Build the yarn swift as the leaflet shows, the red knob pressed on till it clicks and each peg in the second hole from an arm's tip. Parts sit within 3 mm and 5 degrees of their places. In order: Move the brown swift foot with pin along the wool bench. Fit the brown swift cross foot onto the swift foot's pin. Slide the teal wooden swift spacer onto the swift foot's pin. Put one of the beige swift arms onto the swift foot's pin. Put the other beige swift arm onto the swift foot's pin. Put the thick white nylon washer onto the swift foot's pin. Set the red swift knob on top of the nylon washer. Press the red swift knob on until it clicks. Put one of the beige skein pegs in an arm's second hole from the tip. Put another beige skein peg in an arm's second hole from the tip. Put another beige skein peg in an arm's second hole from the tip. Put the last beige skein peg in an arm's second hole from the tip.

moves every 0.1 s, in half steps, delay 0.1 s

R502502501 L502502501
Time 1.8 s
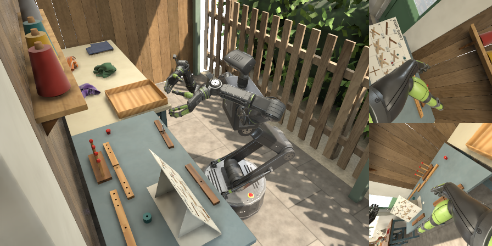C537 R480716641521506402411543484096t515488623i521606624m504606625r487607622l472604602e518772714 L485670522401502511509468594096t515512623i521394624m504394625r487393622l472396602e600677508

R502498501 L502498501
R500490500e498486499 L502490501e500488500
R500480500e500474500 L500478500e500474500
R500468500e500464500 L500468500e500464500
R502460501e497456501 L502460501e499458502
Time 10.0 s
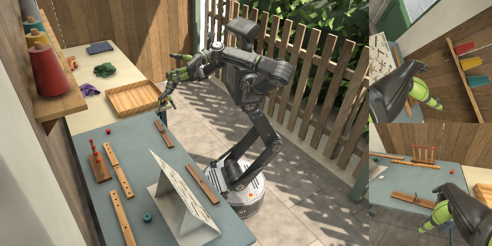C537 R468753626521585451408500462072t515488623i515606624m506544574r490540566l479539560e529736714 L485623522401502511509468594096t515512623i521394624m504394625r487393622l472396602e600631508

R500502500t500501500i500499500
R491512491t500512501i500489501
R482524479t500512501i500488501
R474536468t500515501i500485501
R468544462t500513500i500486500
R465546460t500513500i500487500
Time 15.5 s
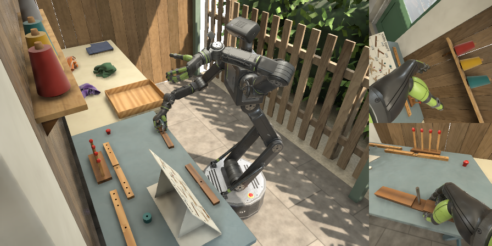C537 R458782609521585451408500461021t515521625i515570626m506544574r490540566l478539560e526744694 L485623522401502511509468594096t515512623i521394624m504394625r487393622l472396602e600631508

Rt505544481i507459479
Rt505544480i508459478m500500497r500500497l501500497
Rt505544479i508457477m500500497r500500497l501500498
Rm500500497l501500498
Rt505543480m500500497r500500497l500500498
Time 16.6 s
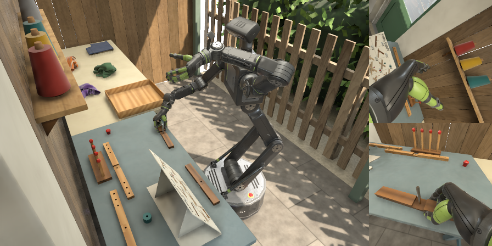C537 R458782609521585451408500461016t515526624i515570625m506544564r490541557l479540552e526744694 L485623522401502511509468594096t515512623i521394624m504394625r487393622l472396602e600631508

R493452508498508499500
R482460513497520501500
R470476518497528501500r499501499l500501499
R466490520496532498500
R465498522496534498500
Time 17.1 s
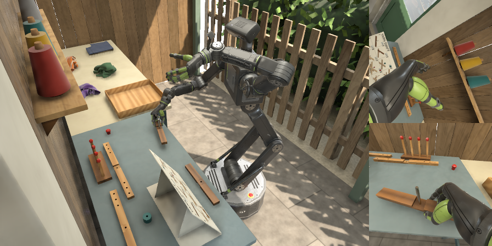C537 R452772611512584447403500477016t515526624i515570625m506545563r490542556l478542551e526743695 L485623522401502511509468594096t515512623i521394624m504394625r487393622l472396602e600631508

R465502522497534501500
R463502521497534501500
R464502519498536499500
R466504520498534499500
R467510518497532501500
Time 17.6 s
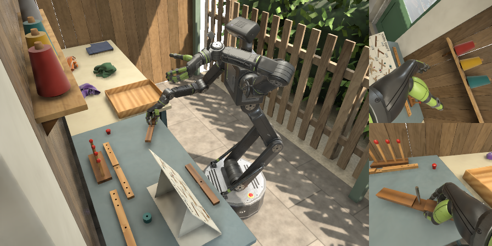C537 R441772616495583444400500510016t515526624i515570625m506545563r490542556l478542551e528746689 L485623522401502511509468594096t515512623i521394624m504394625r487393622l472396602e600631508

R472520517497528501500
R483530511497518501500
R493534505500510500500
R499522502
hold
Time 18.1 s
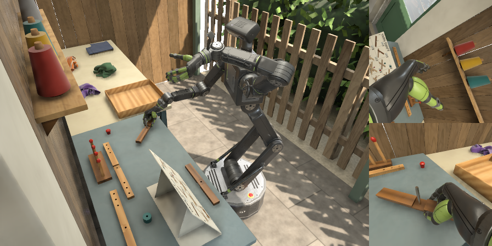C537 R435779619484582445404501528016t515526624i515570625m506545563r490542556l478542551e529748683 L485623522401502511509468594096t515512623i521394624m504394625r487393622l472396602e600631508

hold
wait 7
R503502504
R504506502500502500500e499498506
R504508502e496496507
R504508502502502501500e495496509
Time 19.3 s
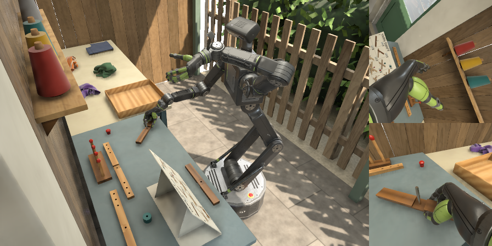C537 R435780619484582445404500529016t515526624i515570625m506545563r490542556l478542551e530748683 L485623522401502511509468594096t515512623i521394624m504394625r487393622l472396602e600631508

R504506502e495496509
R502506501e493496508
R501506503
R501506503
R502506501
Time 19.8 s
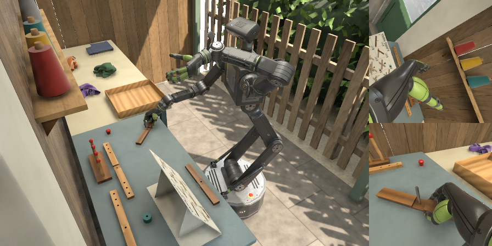C537 R435782620483583446405500530016t515526624i515570625m506545563r490542556l478542551e529748685 L485623522401502511509468594096t515512623i521394624m504394625r487393622l472396602e600631508

R502504501
R504506502
R502508501
R501500503
hold
hold
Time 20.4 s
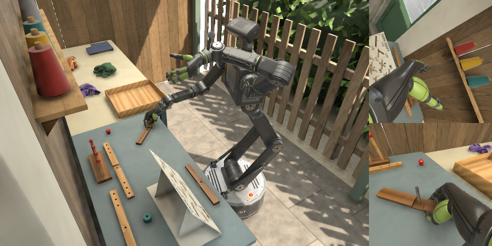C537 R435782620483583446404500530016t515526624i515570625m506545563r490542556l478542551e529748684 L485623522401502511509468594096t515512623i521394624m504394625r487393622l472396602e600631508

hold
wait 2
R502502501t504531489i505466487r500501500
Rt501509498i501489498r500501500
Rt500499500i500501500r500499500
Rt500497500i499504500r500499500
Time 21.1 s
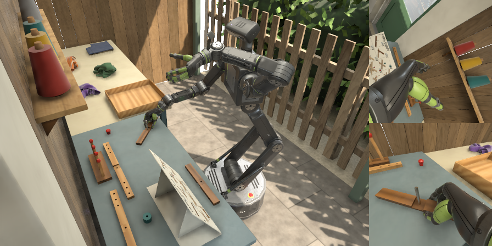C537 R435782620483583446405500530017t515525624i516570626m506545563r490543556l478542551e529748684 L485623522401502511509468594096t515512623i521394624m504394625r487393622l472396602e600631508

Rt500495500i500505500m500500501
Rt500491500i499508500m500499505r500499502l500499501
Rt500493500i500504500m500498507r500499506l501498505
Rt500497500i500500499m500498508l501497507
R503496504t500501500i500498500m500500506r500499505l501498508
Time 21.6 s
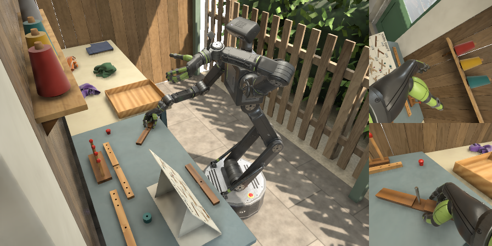C537 R435782619483583446404500530030t515516624i515578626m506544567r490541558l478541552e529748684 L485623522401502511509468594096t515512623i521394624m504394625r487393622l472396602e600631508

R503478506m500501504r500500507l500499507
R509456509r500501505l500500504
R530444512r500500502l500501500
R558452516m500500501
R579472518
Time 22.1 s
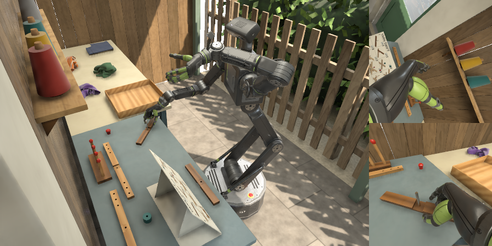C537 R437775621483583446405500530028t515517624i515576626m506544573r490541567l478539561e530748688 L485623522401502511509468594096t515512623i521394624m504394625r487393622l472396602e600631508

R592492516e554520543
R593502514
R586504513
R568502513
R547502510
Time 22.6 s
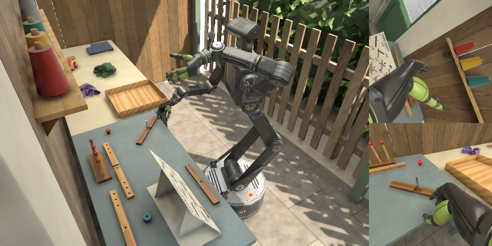C537 R459770625483582446405500530028t515517624i515576626m506544574r490540566l478539560e544753698 L485623522401502511510468594096t515512623i521394624m504394625r487393622l472396602e600631508

R525502505
hold
hold
hold
hold
hold
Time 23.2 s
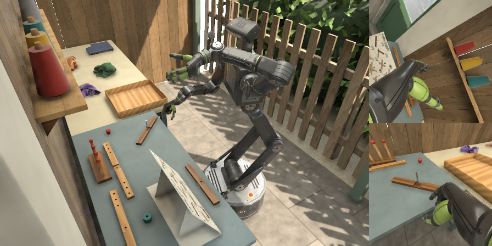C537 R468770626483582446404500529028t515517624i515576626m506544574r490540566l478539560e549754700 L485623522401502511509468594096t515512623i521394624m504394625r487393622l472396602e600631508

B500502501
B500508504
B500517509
B499526514
B498533518
B498540521
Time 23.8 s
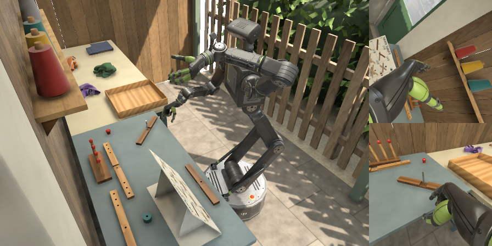C537 R469770617485582445404500527028t515517624i515576626m506544574r490540566l478539560e548754692 L488623514400502508507469595096t515512623i521394624m504394625r487393622l472396602e604631502

B499546524
B498550527
B497554529
B497557530
B497559531
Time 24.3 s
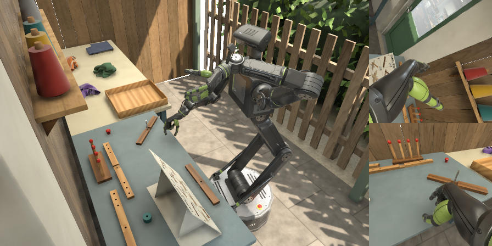C537 R476770580490582444402500518028t515517624i515576626m506544574r490540566l478539560e547754663 L505623478400502499498468595096t515512623i521394624m504394625r487393622l472396602e621631478

B497559532
R502502501 B498557531
B498555529
B498552527
B498547525
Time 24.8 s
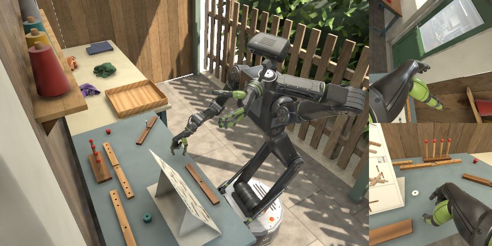C537 R490770535497583444400500506028t515517624i515576626m506544574r490540566l478539560e550754626 L531623437401502487487468594096t515512623i521394624m504394625r487393622l472396602e646631452

B498542523
B498535519
B499528515
B500520511
B500512506
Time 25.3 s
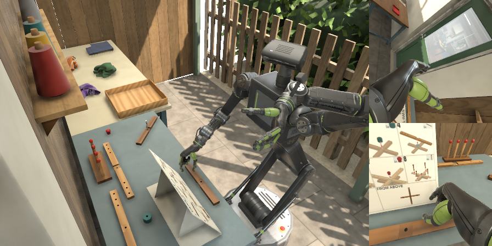C537 R502770505501583444400500498028t515517624i515576626m506544574r490540566l478539560e555754602 L551623412402502479479468592096t515512623i521394624m504394625r487393622l472396602e664631436

hold
hold
R504502504500492500500t500498500i500502500 B500500500
R511502503501484501500t500497500i500503500
R520500501501478501500
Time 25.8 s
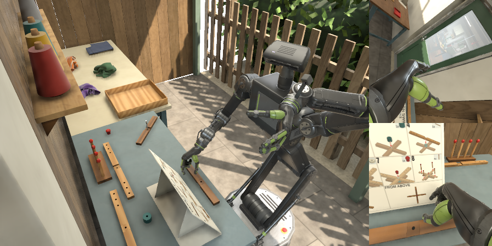C537 R504770502503583444400500494028t515517624i515577626m506544574r490540566l478539560e555754599 L553623410403502478478468592096t515512623i521394624m504394625r487393622l472396602e666631433

R522502504501472501500
R521502505501468501500
R522502507503468500500
R521504505503470500500
R518504505501472501500
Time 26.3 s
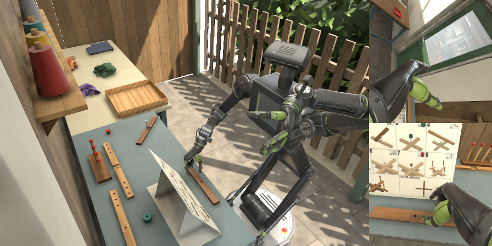C537 R510771503517584449405500468032t515515624i515579626m506544574r490540566l478539560e550749607 L554623409403502478478468592096t515512623i521394624m504394625r487393622l472396602e667631433

R515502505500478500500
R511500503500486500500
R507502502500492500500
hold
hold
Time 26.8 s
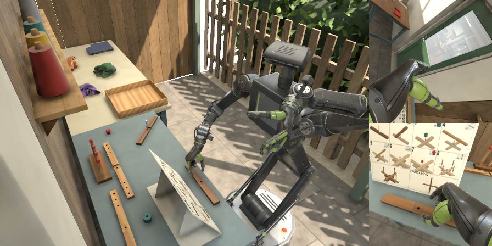C537 R514771504525585453412500452032t515515624i515579626m506544574r490540566l478539560e546745610 L554623409403502478478468592096t515512623i521394624m504394625r487393622l472396602e667631433

hold
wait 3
R504516499
R507532496
R506538495
R504538496
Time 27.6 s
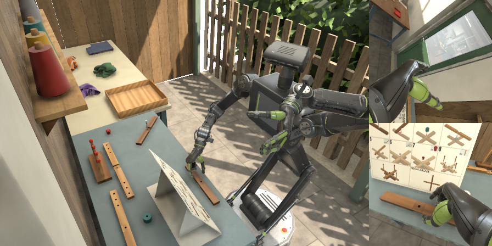C537 R515775503526585453412500452032t515515624i515579626m506544574r490540566l478539560e548746610 L554623409403502478478468592096t515512623i521394624m504394625r487393622l472396602e667631433

R503534497500502500500
R503530500
R504518502
hold
hold
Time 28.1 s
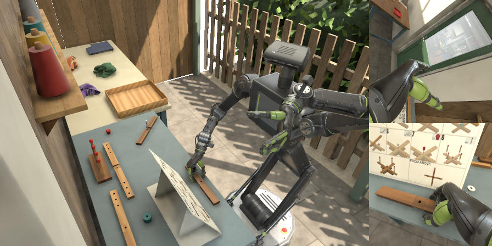C537 R516782502526585453412500453032t515515624i515579626m506544574r490540566l478539560e551748609 L554623409403502478478468592096t515512623i521394624m504394625r487393622l472396602e667631433

hold
Rt500506500i500495500
hold
Ri500494500
Rt500504500i500494500
Rt500503500i500494500
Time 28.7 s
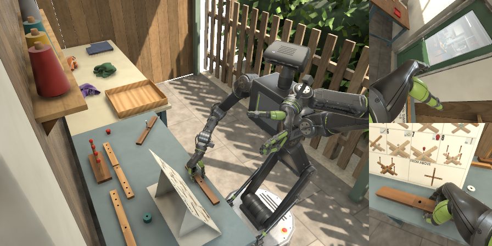C537 R516782502525585453412500453024t515520624i515575626m506544574r490540566l478539560e551748609 L554623409403502478478468592096t515512623i521394624m504394625r487393622l472396602e667631433

Rt500503500i500498499
Rt500504500
Rt501506499i501491498
Rt502523494i503474493m500500498r500501498l501500498
Rt504537485i506460483m500500497r500500497
Rt505543480i508457478m500500497r500500497l501500497
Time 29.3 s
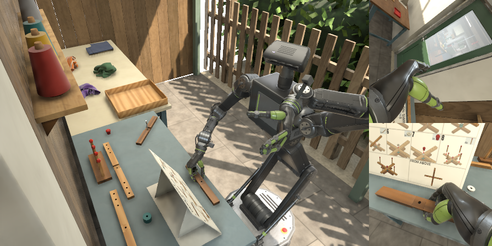C537 R516782502525585453412500453018t515523624i515568625m506544573r490540565l479540559e551748609 L554623409403502478478468592096t515512623i521394624m504394625r487393622l472396602e667631433

Rt505544479m500500497r500500497
Rt505543480m500500497r500500497l500500498
Ri508457478m500500497r500500497l500500498
Rt505541481i508455477m500500497r500500497l500500498
hold
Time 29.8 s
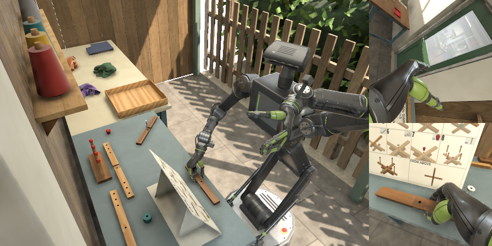C537 R516782502525585453412500452016t515526624i515570625m506544568r490540560l479540555e551748609 L554623409403502478478468592096t515512623i521394624m504394625r487393622l472396602e667631433

R499496501m500500497r500501497l500501498
R499486501
R500466506500502500500m500500497l500501498
R498450515500506500500
R492446539500518500500t506541481m500501498r500501499l500501498e499488528
R488452565500530500500
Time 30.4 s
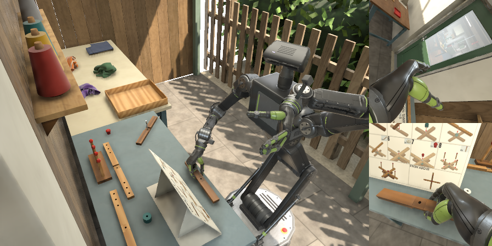C537 R515775504524585453411500454016t514526624i515570625m506544564r490541557l478541552e549747610 L553623409403502478478468592096t515512623i521394624m504394625r487393622l472396602e667631433

R488460576499534501500
R488468579499536501500r499502499
R486472580500538500500
R485474579500538500500
R485474579500538500500e529486538
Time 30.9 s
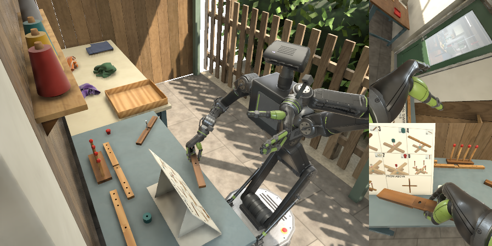C537 R511764523507585447401499485016t515526624i515570625m506545563r490543556l478542551e557745622 L554623409403502478478468592096t515512623i521394624m504394625r487393622l472396602e667631433

R485474579500538500500e525484537
R482476578499538501500e524488530
R478482574499538501500e523494522
R473490568500538500500e519498512
R467498565500538500500e515502502
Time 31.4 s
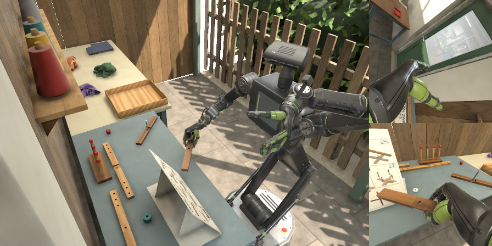C537 R505757543487584447402498521016t515526624i515570625m506545563r490543556l478542551e564742631 L554623409403502478478468592096t515512623i521394624m504394625r487393622l472396602e667631433

R464502562500540500500e513506496
R463504560500540500500e508510490
R462502559499538501500e505510490
R462504559499538501500e501510489
R463502560500538500500
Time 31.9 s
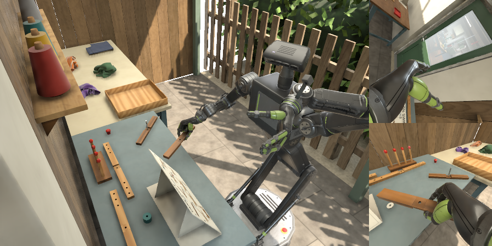C537 R494756560468583455416498555016t515526624i515570625m506545563r490543556l478542551e568743631 L554623409403502478478468592096t515512623i521394624m504394625r487393622l472396602e667631433

R462502559500538500500
R463502558500538500500
R463502558499538501500
R462502556499536501500e480504483
R459502556500536500500e473502482
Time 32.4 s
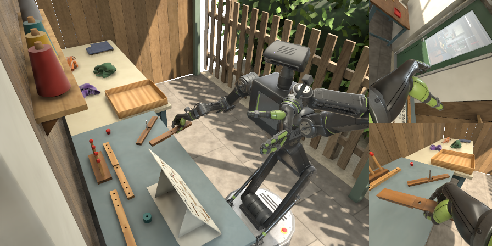C537 R482756577454583468441499581016t515526624i515570625m506545563r490543556l478542551e566746625 L554623409403502478478468592096t515512623i521394624m504394625r487393622l472396602e667631433

R453500553500538500500e465504473
R449500548500538500500e459502467
R444500543500538500500e451500464
R440498541500538503500e445496460
R439496539500538503500e443490458
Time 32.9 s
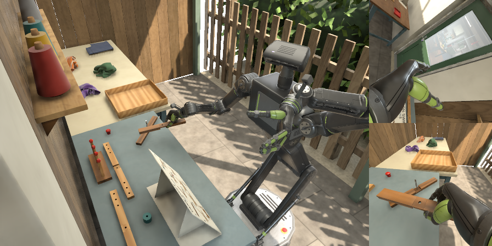C537 R468756591445583486474499596016t515526624i515570625m506545563r490543556l478542551e556747618 L554623409403502478478468592096t515512623i521394624m504394625r487393622l472396602e667631433

R440496541500538500500e440484457
R439496539500536500500
R439498539499536501500
R440502538499536501500
R446508536500532500500
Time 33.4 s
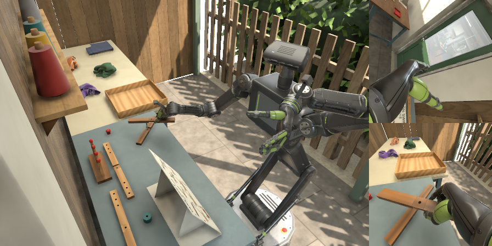C537 R449754603443582506510500600016t515526624i515570625m506545563r490543556l478542551e540742606 L553623409403502478478468592096t515512623i521394624m504394625r487393622l472396602e667631433

R463524525501522501500
R482536513500512503500
R496526504
hold
R503500500500500500500
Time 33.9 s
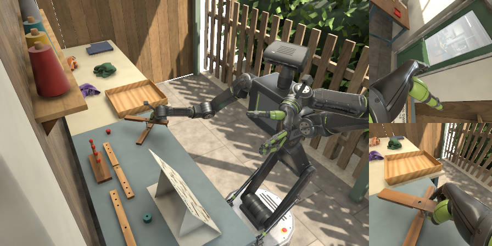C537 R440760610445582516528500596016t515526624i515570625m506545563r490543556l478542551e532738598 L553623409403502478478468592096t515512623i521394624m504394625r487393622l472396602e667631433

hold
hold
hold
hold
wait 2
R500502500503502500500
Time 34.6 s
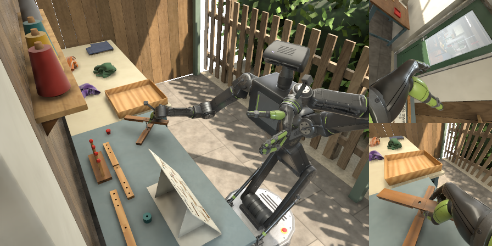C537 R440760610445582516528500596016t515526624i515570625m506545563r490543556l478542551e532738598 L553623409403502478478468592096t515512623i521394624m504394625r487393622l472396602e667631433

R500504497506504500500
R499504496506504500500
R500504497
R501506499
R501506501
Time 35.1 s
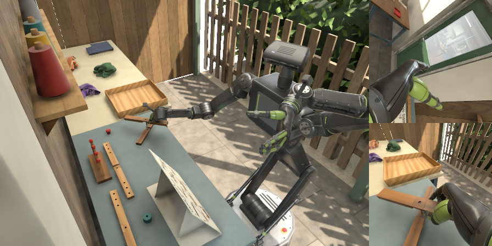C537 R440761609445581520530497595016t515526624i515570625m506545563r490543556l478542551e531737596 L553623409403502478478468592096t515512623i521394624m504394625r487393622l472396602e667631433

hold
R503504503
R503506503
R500506503t507541480i508456478
R500504503
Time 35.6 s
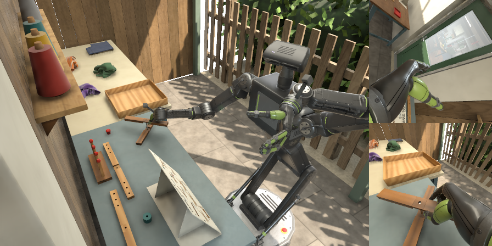C537 R440762610445581520530497595016t515526624i515570625m506545563r490543556l478542551e531737596 L553623409403502478478468592096t515512623i521394624m504394625r487393622l472396602e667631433

R501504501
R503506503
R503508500
R503510500
R503512500
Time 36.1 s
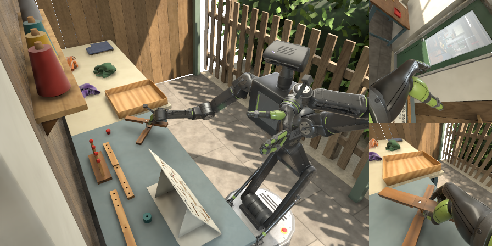C537 R440764610445581520530497595016t516526624i515570625m506545563r490543556l478542551e531738596 L553623409403502478478468592096t515512623i521394624m504394625r487393622l472396602e667631433

R503512500
R503510500
R501510501
R501512501
R503510500
